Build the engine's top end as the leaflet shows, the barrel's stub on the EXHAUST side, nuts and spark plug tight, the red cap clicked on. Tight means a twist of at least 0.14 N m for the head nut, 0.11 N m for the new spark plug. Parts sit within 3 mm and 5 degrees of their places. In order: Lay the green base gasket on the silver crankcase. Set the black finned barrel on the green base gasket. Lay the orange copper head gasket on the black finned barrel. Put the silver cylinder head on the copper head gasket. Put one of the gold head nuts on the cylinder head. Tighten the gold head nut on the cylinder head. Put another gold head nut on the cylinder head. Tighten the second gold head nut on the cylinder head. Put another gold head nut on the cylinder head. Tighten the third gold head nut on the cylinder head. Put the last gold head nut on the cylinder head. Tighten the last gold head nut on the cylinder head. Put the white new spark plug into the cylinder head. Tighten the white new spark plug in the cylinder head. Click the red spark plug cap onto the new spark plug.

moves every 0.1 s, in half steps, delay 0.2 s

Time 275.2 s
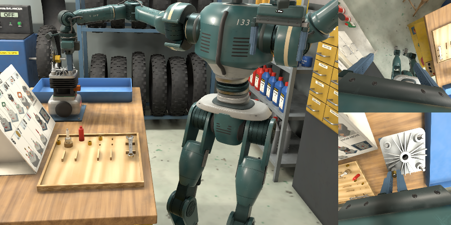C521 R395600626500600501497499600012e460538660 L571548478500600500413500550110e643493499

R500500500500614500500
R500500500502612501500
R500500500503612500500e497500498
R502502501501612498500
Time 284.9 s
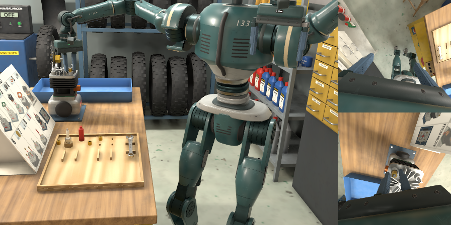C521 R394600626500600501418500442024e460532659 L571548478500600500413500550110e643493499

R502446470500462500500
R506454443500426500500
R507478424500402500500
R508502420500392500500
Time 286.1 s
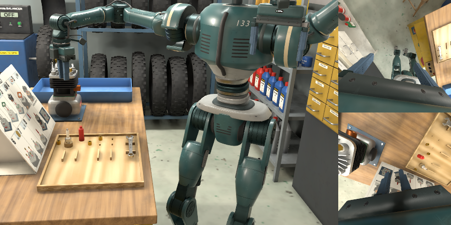C521 R397600590500600500572500431024e446540646 L571548478500600500413500550110e643493499

R507556434499386502500
R506556436500386500500
R507556434500384500500
R506556436499386502500
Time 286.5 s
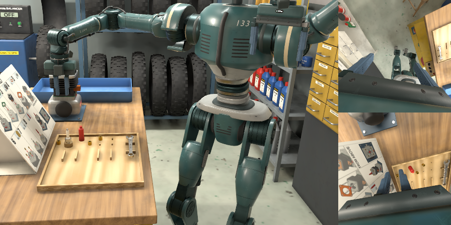C521 R399613574500600500598500520024e440546637 L571548478500600500413500550110e643493499

R506554436499388502500
R508554437499390502497e483530444
R505548445499404502500
R502536455499420502500
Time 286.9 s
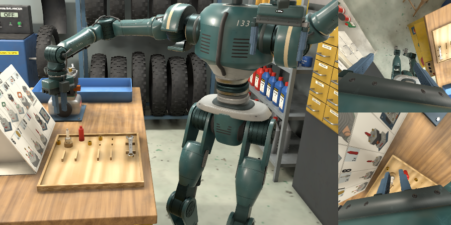C521 R400626560500600500549500587023e435554626 L571548478500600500413500550110e643493499

R503526471500446500500
R503514482500468500500
R501508491500482500500
R501504496500490500500
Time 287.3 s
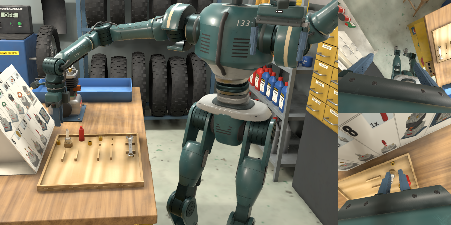C521 R401633551500600500500500600021e433559616 L571548478500600500413500550110e643493499

R500502497
hold
hold
hold
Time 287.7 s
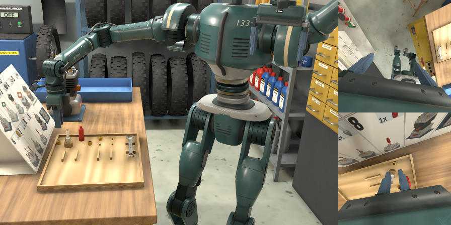C521 R401634550500600500493500600021e433560615 L571548478500600500413500550110e643493499

hold
R500518500500498500500
R497536500500496500500
R497550500500496500500
R500552500500496500500
R500548500
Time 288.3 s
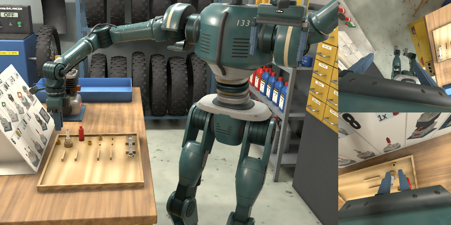C521 R401637550500600500492500600021e433561614 L571548478500600500413500550110e643493499

R500542500
R500530500
R501520498
R500510500
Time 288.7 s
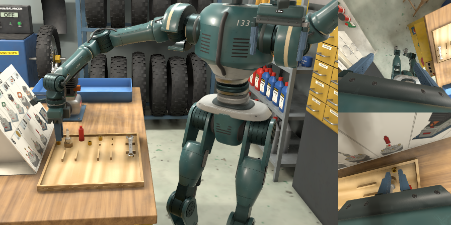C521 R401648550500600501490500599021e433565611 L571548478500600500413500550110e643493499

R500506500
hold
R500500500500500500479
R500500500
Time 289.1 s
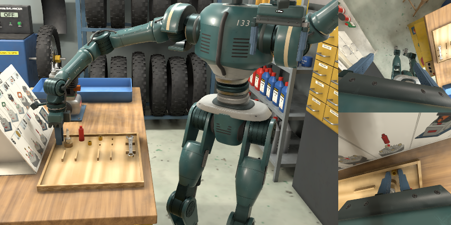C521 R401651550500600500490500599021e433567610 L571548478500600500413500550110e643493499

hold
R500500500
hold
hold
